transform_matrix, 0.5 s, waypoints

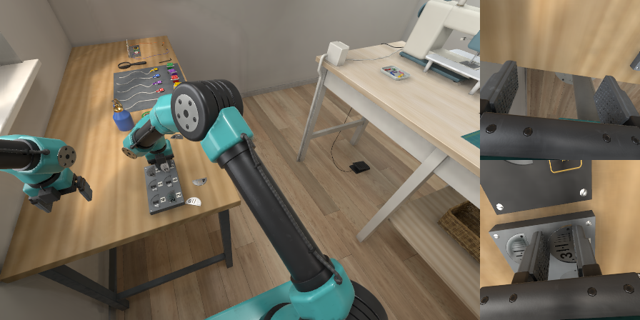R 704 43 33, 9 0 -100, 1 -100 0, 31. L 548 307 150, 0 0 -100, 0 -100 0, 94. Camera 44 -29 700, 63 -24 -74, -36 -93 0
right matrix: 0.996 0.013 0.091 0.704 0.013 -1.000 0.001 0.043 0.091 0.000 -0.996 0.033; gripper: 0.031
left matrix: 1.000 -0.001 0.000 0.548 -0.001 -1.000 -0.002 0.307 0.000 0.002 -1.000 0.150; gripper: 0.094

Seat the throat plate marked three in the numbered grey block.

right matrix: 0.996 0.013 0.090 0.698 0.013 -1.000 0.001 0.042 0.090 0.001 -0.996 0.031; gripper: 0.020
